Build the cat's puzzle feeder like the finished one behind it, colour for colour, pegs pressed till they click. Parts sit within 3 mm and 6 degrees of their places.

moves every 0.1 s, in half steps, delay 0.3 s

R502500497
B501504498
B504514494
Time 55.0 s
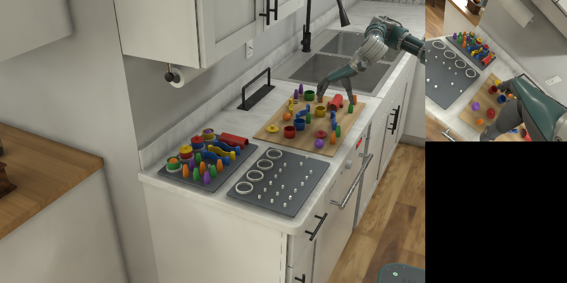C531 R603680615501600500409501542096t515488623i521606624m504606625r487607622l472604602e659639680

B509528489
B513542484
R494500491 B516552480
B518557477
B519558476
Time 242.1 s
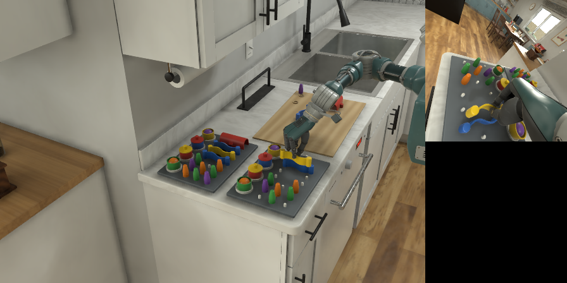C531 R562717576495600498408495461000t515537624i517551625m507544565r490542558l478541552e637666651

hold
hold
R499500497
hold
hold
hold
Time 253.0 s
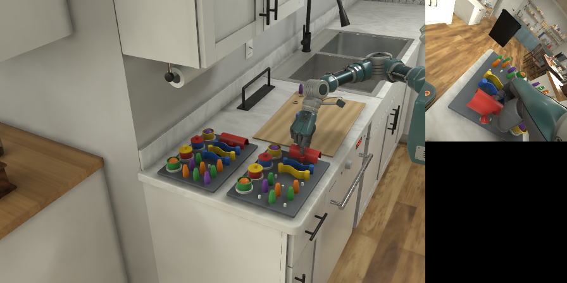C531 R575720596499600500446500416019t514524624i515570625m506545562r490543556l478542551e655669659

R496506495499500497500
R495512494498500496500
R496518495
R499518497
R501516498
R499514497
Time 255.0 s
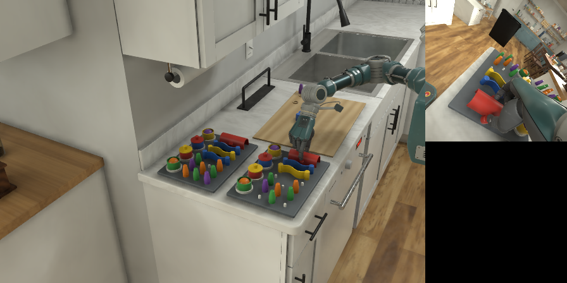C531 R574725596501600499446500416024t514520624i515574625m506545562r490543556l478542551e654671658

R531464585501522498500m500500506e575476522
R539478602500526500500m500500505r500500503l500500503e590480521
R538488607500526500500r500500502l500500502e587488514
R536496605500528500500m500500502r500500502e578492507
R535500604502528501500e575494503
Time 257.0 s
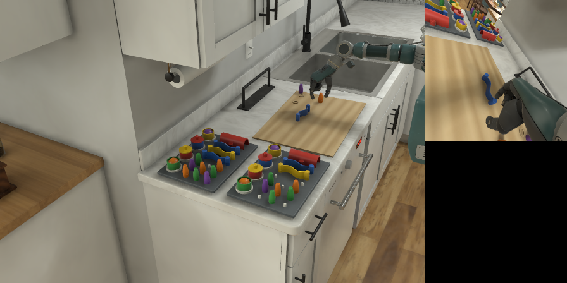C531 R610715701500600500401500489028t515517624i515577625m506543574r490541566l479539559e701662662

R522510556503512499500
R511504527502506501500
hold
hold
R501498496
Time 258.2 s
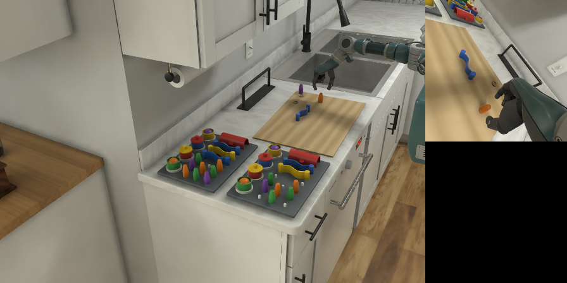C531 R617719721500600500400500504026t515518624i515576625m506543574r490541566l479539559e696663663

R501518496i500495500
Rt500504500i500496500
Rt500501500
Rt500506499i500493499m500500499r500500498l500500499
Rt499500500i500499500m500501500r500499500l500500501
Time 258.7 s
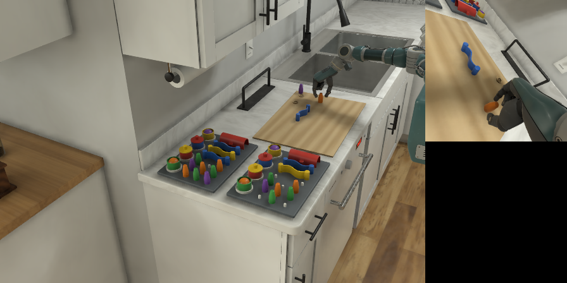C531 R616726720500600500400500504016t515525624i515568626m506543574r490541566l479539559e695666663

Rt500504499i500496499m500500499r500500499l500500499
Rt500499500i500503500m500500501r500500501l500500501
hold
hold
Rt500503501i500496501
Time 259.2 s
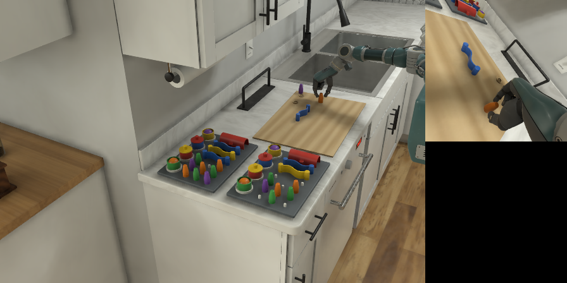C531 R616726721500600500400500504010t515528624i515564625m506543574r490540566l479539559e695666663

Ri500496500
Rt500504500i500494500
Rt500505500i500494500
Rt500505500
Rt500503499i500496499m500500499r500500499l500500499
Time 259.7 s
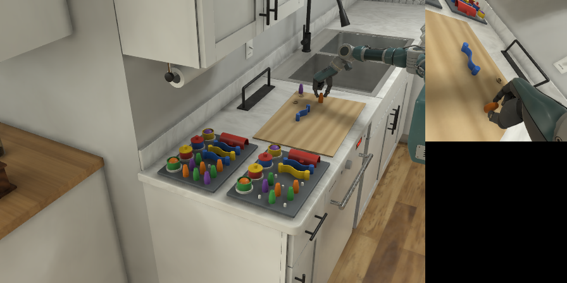C531 R616726720500600500400500504008t515530625i515563626m506543574r490540566l479539560e695666663

Rt501508497i502493497m500500497r500500498l500500498
Rt501512496i502489495r500500497l501500497
R499486494m500500497r500500497
R500460493t501512497i501488497m500500497r500500497l501501497
R495432482501498498500m500500497r500500497
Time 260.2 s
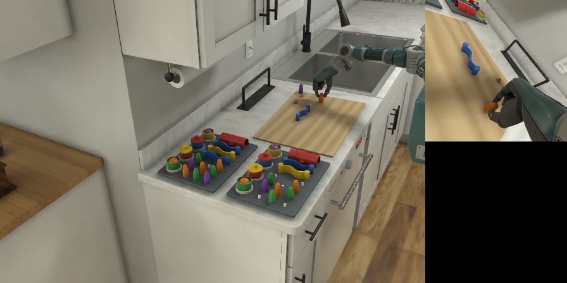C531 R616726721500600500400500504005t515532624i516560625m506544572r490540564l479539558e695666663

R486416464501496498500m500500497r500500497l500500498
R472418442500492500500i502488496m500500497r500500497l500500498
R463436421500492500500e513480499
R456460406500492500500i502489496m500500497r500501497l500501498e511484498
R453478399500492500500
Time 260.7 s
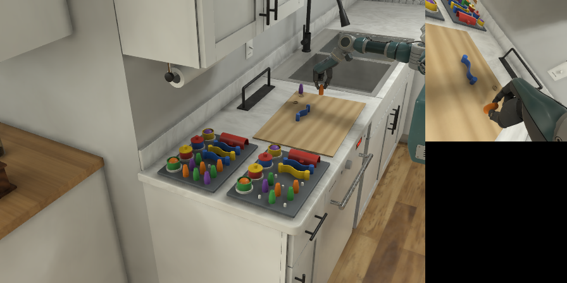C531 R613710714500600500400500501005t515532624i515560626m507544568r490540560l479540554e699661662

R451490398500492500500m500500497l500501498
R450498397499492502500m500501498r499501499
R451498395499492502500
R452498397500492500500
R452498397500492500500r500501499e474494506
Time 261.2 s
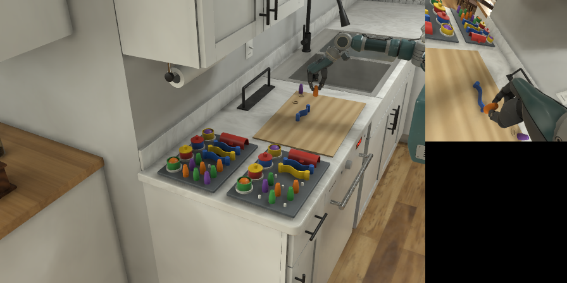C531 R600704688500600501400500494006t515532624i516560626m507544564r490541557l478541551e700659662

R451500395498490499500
R451498398500490500500
R451498398499492502500
R452498397499492502500
R452498397500492500500
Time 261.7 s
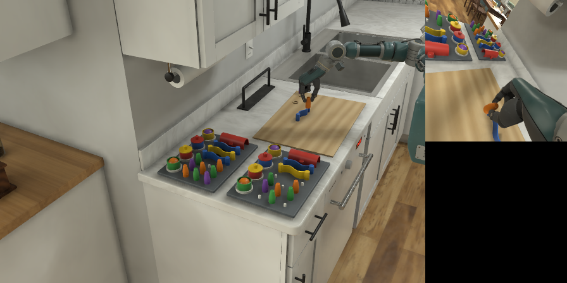C531 R587705661500600501401500486006t515532624i516560626m507545563r490542556l478541551e692659664

R451500395500492500500
R450498397499492502500e429494497
R451498398500492500500
R452498397500492500500
R452500397500492500500
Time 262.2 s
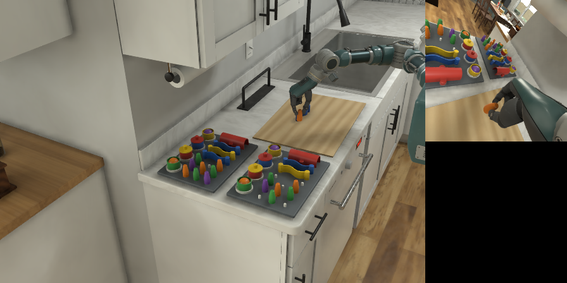C531 R573705634500600500402500479006t515532624i516560626m507545563r490542556l478541551e675659664

R452500397499492502500
R451498398499492502500e418500475
R451498398500492500500e414492470
R452498397500492500500
R454500398500492500500
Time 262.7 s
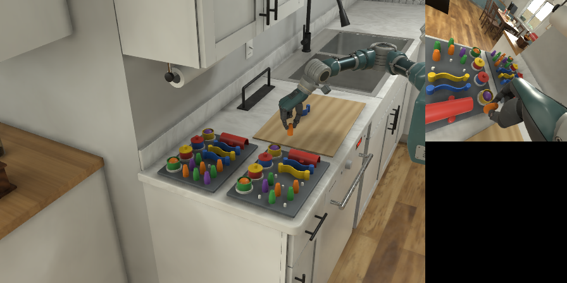C531 R560705608500600500404500472006t515532624i516560626m507545563r490542556l478541551e652659659

R451496398501492503500
R452500397502492501500
R452500397500492500500t502512496r500501500
R452500397499492502500e427496433
R453504399499492502500
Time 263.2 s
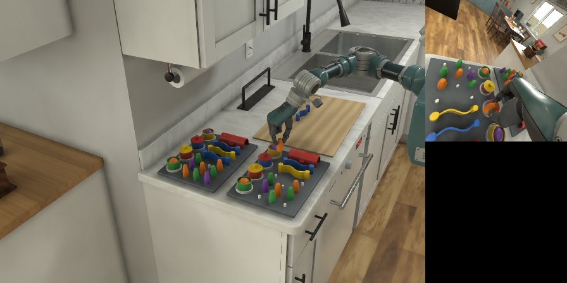C531 R547704581500600501407500464006t515532624i516560626m507545563r490542556l478541551e629659646

R453512399499492502500
R457532404500492500500
R460546414502492501500
R469556435502494501500
R485558463499496502500e484530467
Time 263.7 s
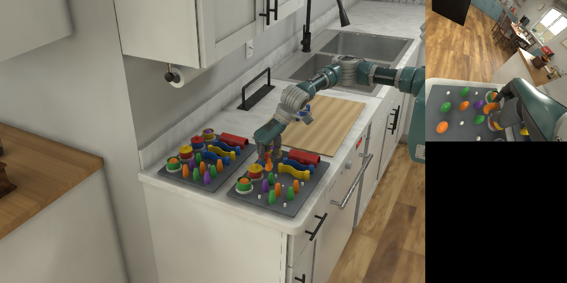C531 R534708554500600500410500457006t515532624i516560626m507545563r490543556l478541551e611660627

R495544487499498502500
hold
hold
R504498498
hold
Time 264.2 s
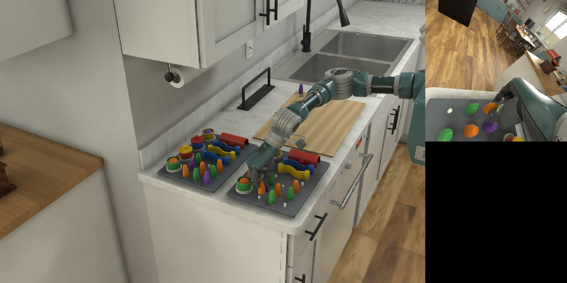C531 R529720545500600500411500454006t515532624i516560626m507545563r490543556l478541551e606666618

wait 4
R503500499
hold
hold
hold
R494500498
R488500496
R491498496499500502500
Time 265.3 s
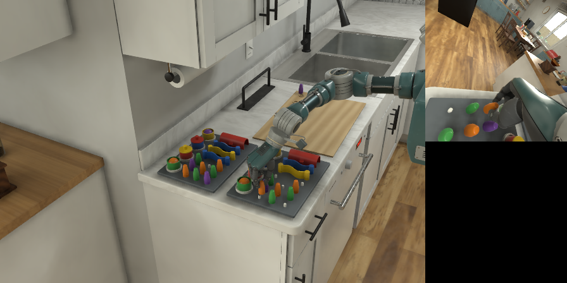C531 R529719545500600500411500454006t515532624i516560626m507545563r490543556l478541551e606666618

hold
hold
R503500499
hold
hold
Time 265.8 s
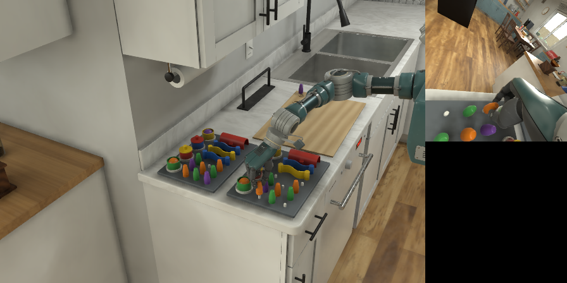C531 R527719545499600500411499454006t515532624i516560626m507545563r490543556l478541551e606667617

hold
R503504499
R504510498
R502516497
R501518498
R501512498
hold
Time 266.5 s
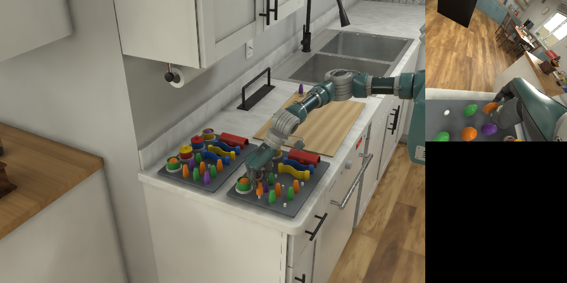C531 R527721545499600500411499454006t515532624i516560626m507545563r490543556l478541551e606668617

hold
hold
hold
R502512501t502513496i502486495
R502522501t502514496
R503528499
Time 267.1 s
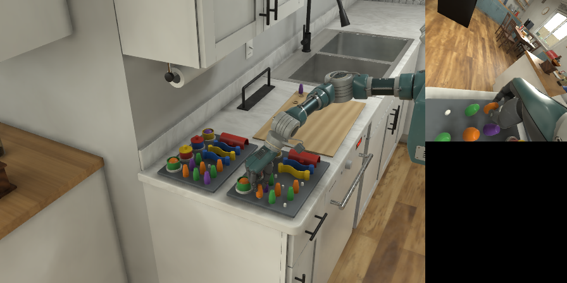C531 R527723545499600499411499454006t515532624i516560626m507545563r490543556l478541551e606669617

R503532499
hold
Rt501515496
R501514498
R503508499
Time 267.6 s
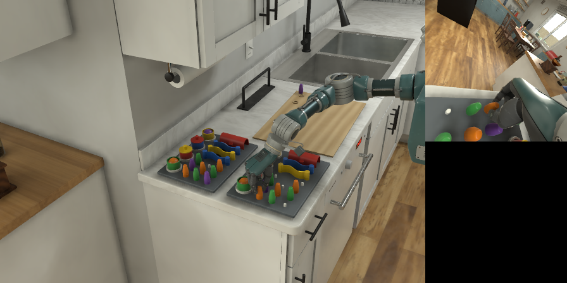C531 R527725545498600499411498454006t515532624i516560625m507545563r490543556l478541551e606671616

R503506499
hold
hold
Rt500508498i501493498
R501506498t500499500i500499500
R501504498i500501500
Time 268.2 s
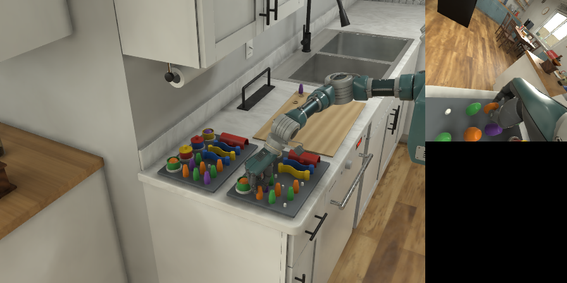C531 R527725545499600499411499454006t515532624i516560625m507545563r490543556l478541551e606670617

Rt500499500i500502500
R503502499t500499500i500502500
R503496499t500498500i500503500
R505474506t500498500
R510454517500502500500t500499500m500500502r500499501l500499501e507468522
R521448544500512500500m500501504r500500503l501498503
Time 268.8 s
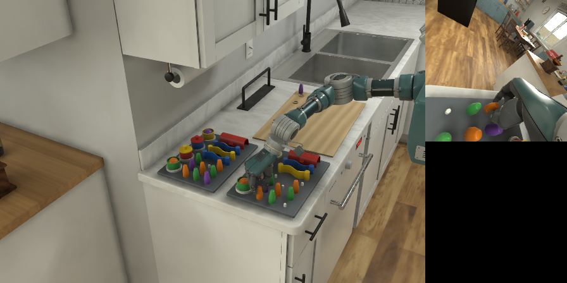C531 R527725545499600500411499454010t515529624i516563625m507545563r490543556l478541551e606670617

R533454572500524500500i499501500m500498507r500498506l500498505
R542468590500530500500m500500504r500499503l500499504
R545482597500532500500m499501503r500497504
R544492598501532498500m500500502r500498503l501500502e555488568
R545498597501532498500m500500502r500499503e556490560
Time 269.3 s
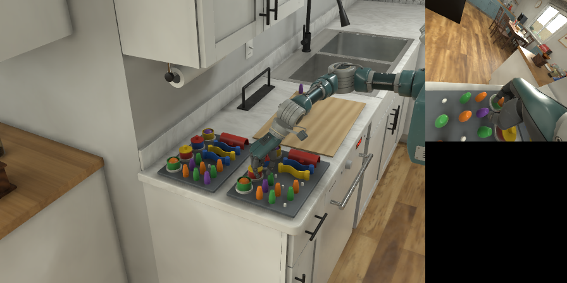C531 R534714559499600500405499468012t515528624i515566625m507544569r490541561l478539556e613663629

R545500597501534498500m500500502r500500502l501500502e561494559
R545500597500534500500m500500502l500500502e561502552
R543500596500532500500r500501501e565500550
R543500596501532498500m500500502r500501501e564496544
R543502596501534498500e565500540
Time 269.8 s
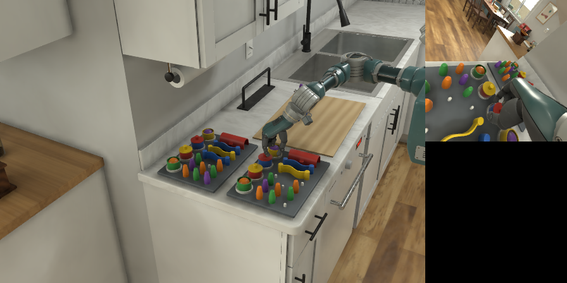C531 R546713586499600500400499498013t515528624i515566626m506544572r490539565l479539559e629662646

R543500596501534498500m500500501e565500536
R543500596501532498500e567498534
R543498596500532500500e566494528
R545498597500532500500
R542496597500532500500
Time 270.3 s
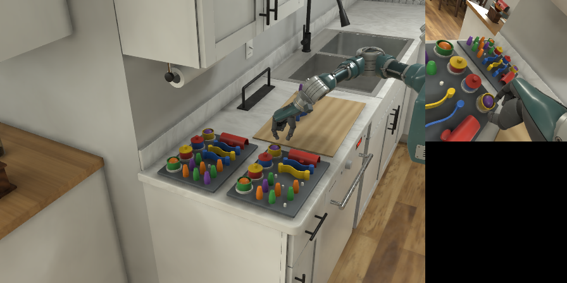C531 R557713613499600500404499528012t515528624i515566626m507544574r490540566l479539559e647661657

R545502597501534498500
R544500598501534498500
R543500596501532498500e560496512
R543498596500532500500e555492509
R543498596500534500500e553490508
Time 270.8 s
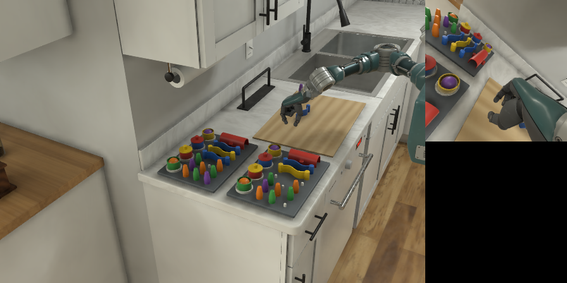C531 R569713640500600500417500556012t515528624i515566626m507544574r490540566l479539559e665661662

R545500597501534498500
R543500596501532498500
R542500597500532500500
R543504596500534500500
R542508590500532500500
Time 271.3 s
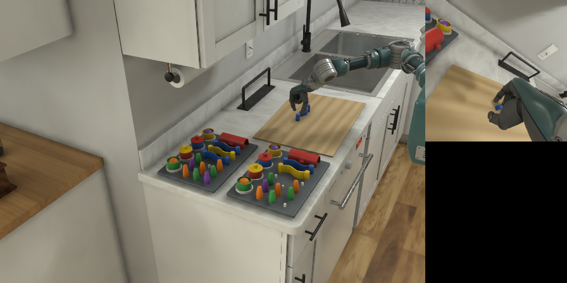C531 R581713666500600500438500578012t515528624i515566626m507544574r490540566l479539559e678660664

R533516569503524499500e517500500
R521518546503514499500
R511512522
R504504505500502500500
hold
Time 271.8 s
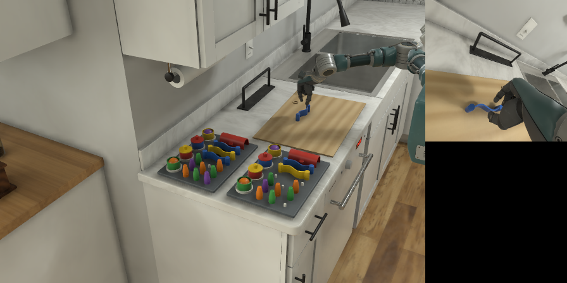C531 R590717688500600500459500591012t515528624i515566626m507544574r490540566l479539559e684660664

hold
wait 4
R499498494
hold
hold
hold
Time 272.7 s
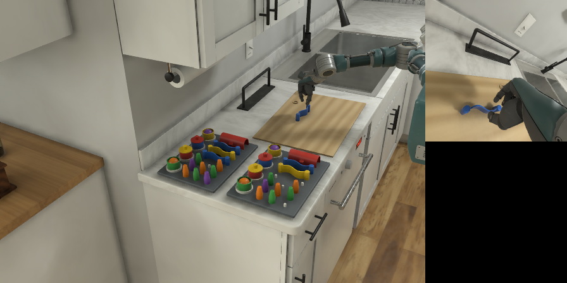C531 R591717689500600500459500591012t515528624i515566626m507544574r490540566l479539559e684661664

R498524496t500502500i500497500
R495550494t501505499i501495499
R495558494t500502500i500497500
R498544496t500502500i500498500
R502524497t500506498i501493498m500499499r500500499l500500499
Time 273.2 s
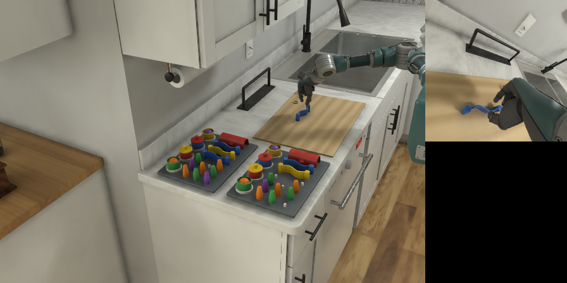C531 R590721688500600500459500591011t515529624i515564626m507544574r490540566l479539559e683663664

Rt500501500i500499500m500500501r499500500l501500500
Rt500504499i500496499m499500500r500500499
R499498497t500498501i500503501m499500501r500500501l500500501
Rt500501500i500498500
Rt500498501i500503501
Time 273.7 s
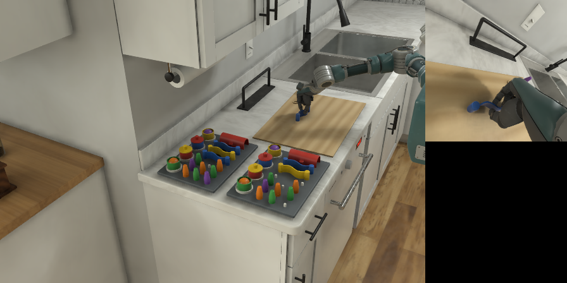C531 R590729688500600500459500591003t515534624i516559625m506544574r490540565l479539559e682665664

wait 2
Rt500503500i500498500
Rt500505500i500495500
Rt500505500
Rt500505500i500495500
Rt500505500i501495500
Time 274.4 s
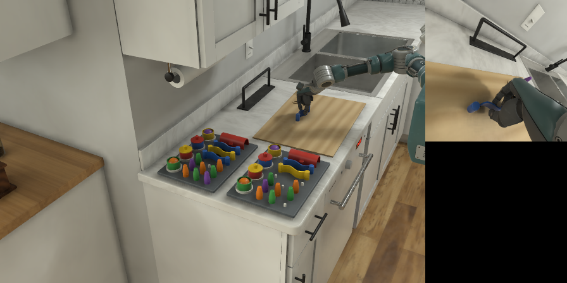C531 R590729688500600500459500591001t515535624i516558626m506544575r490540566l478539560e682665664

Rt500505500i501495500
Rt500503499i501496499
Rt500507497i501492497m501500497r500500497l501500498
R501496496t501507497i501493497
R500476493i500496498m500500497r500500497l501500497
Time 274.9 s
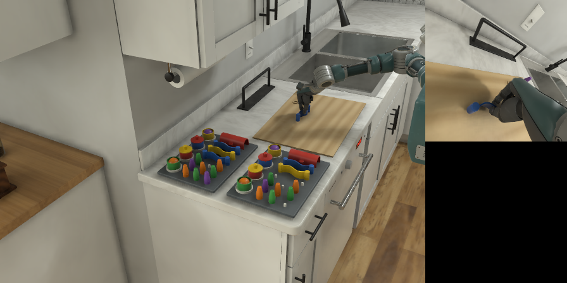C531 R590729688500600500459500591000t515539625i517554626m506544574r490540566l478539560e682665664

R497450486502496501500i500498498m500500497r500500497
R490436462502484501500i500498498m500500497r500500497l500500497
R483436433500470500500e509478501
R479450410500464500500m500500497r500500497l500501498e502478501
R475468400502464501500
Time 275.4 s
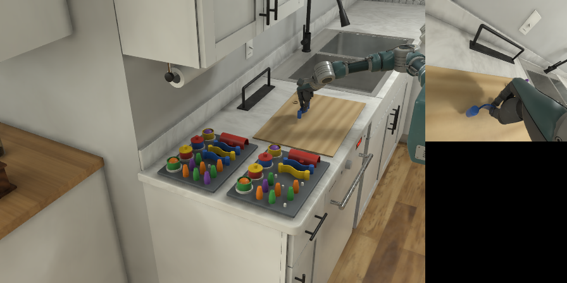C531 R589720685500600500455500589000t515537625i517551625m506544569r490540562l479539556e683663664

R472486393502464501500m500500497r500501498l500501498
R472494393499462502500
R473498391499462502500
R472498393500462500500t502509497m500501499r499501499l500501499e467500499
R472498393502464501500e462500498
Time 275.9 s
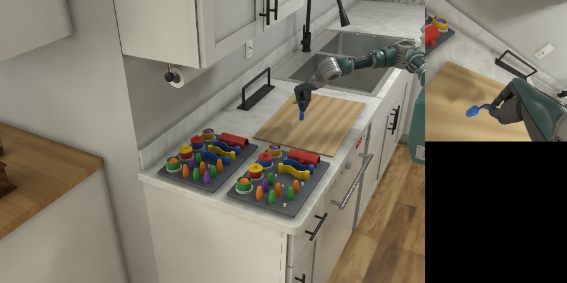C531 R582713659499600501428499569000t515537625i517551625m506544565r490541558l479540553e680660664

R472498393501464503500e461500497
R473500391499462502500e453500494
R475500392500462500500
R473498391500464500500
R472498393499464502500
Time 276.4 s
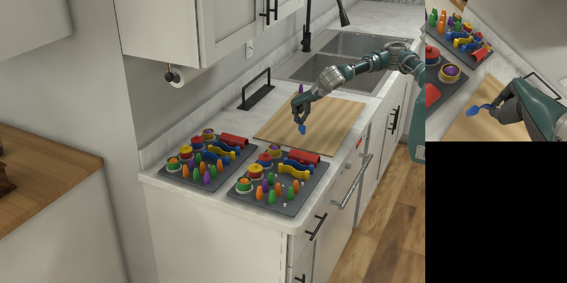C531 R574713631498600501409498541000t515537625i517551625m506545564r490542557l478541552e669660663

R472500393501462503500
R475500392501462503500e437502478
R475498392499464502500e432498472
R472500393499464502500e431500469
R472502393502464501500
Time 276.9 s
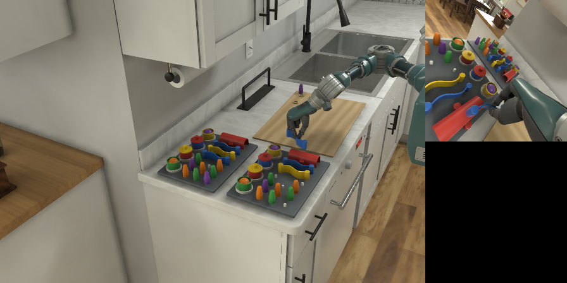C531 R566713603496600500400496507000t515537625i517551625m506545564r490542557l478541552e652662659

R474500394501464503500
R474508397499464502500
R477522406499464502500
R484536438502474501500
R495544472502484501500e488518489
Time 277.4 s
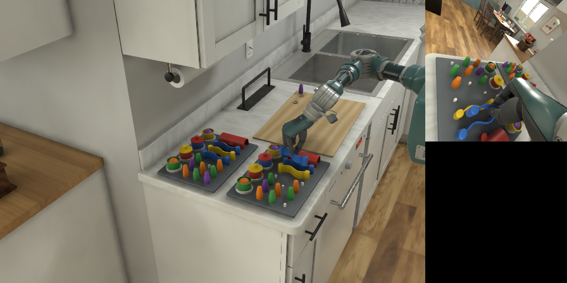C531 R559714575496600499404495474000t515537625i517551625m506545564r490542557l478541552e633663649

R500530493499492502500
Rt502510497i500499499r500501500
hold
hold
hold
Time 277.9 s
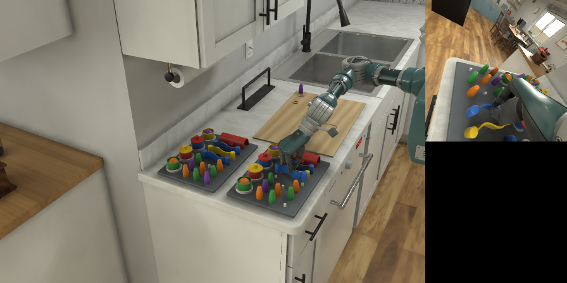C531 R557721567495600498409495460000t515537625i517551625m506545564r490542557l478541552e629667645

R493508495501500496500
R487514494501498491500
R490518493
R496518495
R502518497
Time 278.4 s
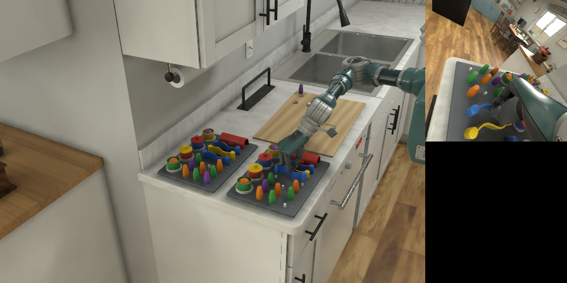C531 R555723566498600498409498459000t515537625i517551625m506545564r490542557l478541552e627667644

R501514498
R501508498
R499502497501500498500
hold
hold
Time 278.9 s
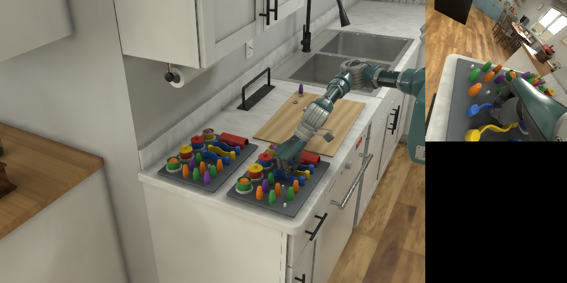C531 R555727566499600498409498459000t515537625i517551625m506545564r490542557l478541552e627669643

hold
Rt501505499i500499500
Rt500499500i500501500
R502498497
Rt500498500i500502501
R501496498t500499500
R500492500t500498499i499504501
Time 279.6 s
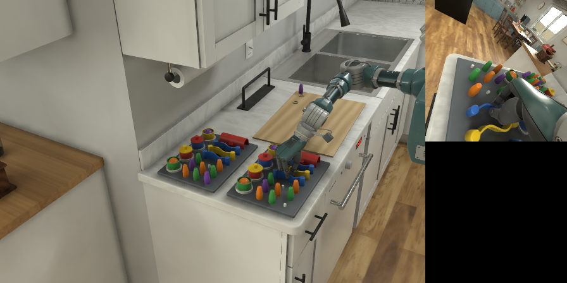C531 R555727566500600499409499459000t515535625i517551625m506545564r490542557l478541552e626669643

R504476508t500493499i498513500m500499504r500499502l500499502
R508460523500502500500t500488500i498516500m500500506r500498504l500500503
R515458556500512500500t500492500i499512499m500500504r500498504l501498505
R521468585500522500500t500498500m500500502r500498504l500500503e560476547
R525480600500528500500t500502500i500501500m500500502l500500502e571480549
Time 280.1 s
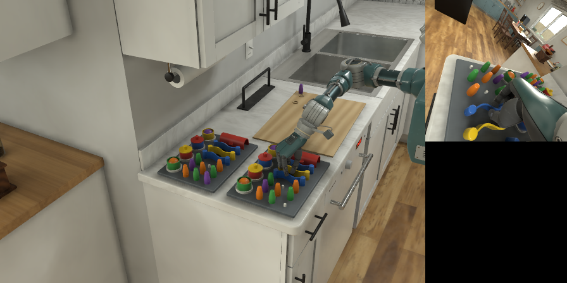C531 R555722569500600499408499460010t515528624i515562626m506544568r490541560l478541554e628666645

R526490603500530500500r500500502l500500502e576490545
R525496605501530498500m500500502r500500502e574498537
R526498603501528498500m500500502e573498531
R526500603501528498500r500501501e571496527
R525500605500530500500m500500502r500501501l501499501e572498523
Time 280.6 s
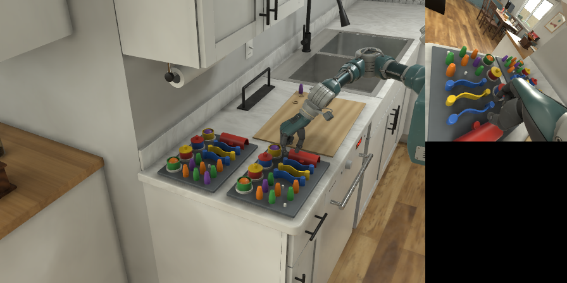C531 R562717595499600499401499483014t515526624i515567626m507544572r490539564l478540558e647662657

R525498605500530500500e571496520
R526500606501530498500e565494516
R528502604501530498500e558494511
R525496605502530501500
R526498603502528501500
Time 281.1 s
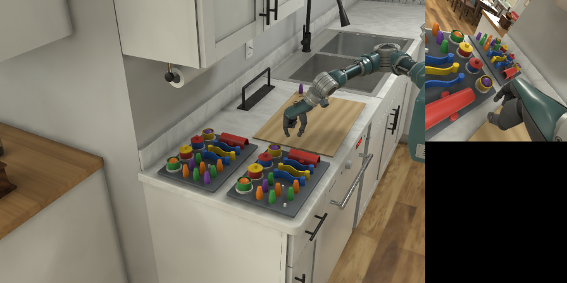C531 R569717624500600498401500510014t515526624i515567626m507544574r490540566l479539559e666661663

R526500603501530498500
R525500605501530498500
R525498605501530498500
R525498605500530500500e529494500
R526498603502530501500e524494500
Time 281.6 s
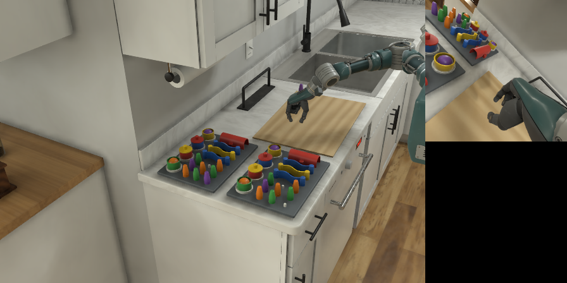C531 R576717653500600499407500537014t515526624i515567626m507544574r490540566l479539559e679660664

R526498603503528499500e517496500
R528500604501528498500
R525498605500530500500
R525498605502530501500
R526498603503530499500
